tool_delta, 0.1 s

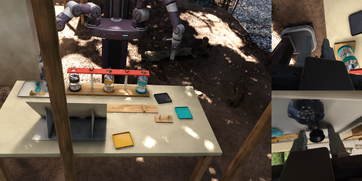R -528 1048 1262, 28 74 -61, 91 -1 41, 46. L 367 821 1482, 0 100 -1, -27 0 -96, 24. Base. Camera 1071, 6 62 78, 100 -10 0

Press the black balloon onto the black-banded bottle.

R500500500500500500460 L500500500 B500500500
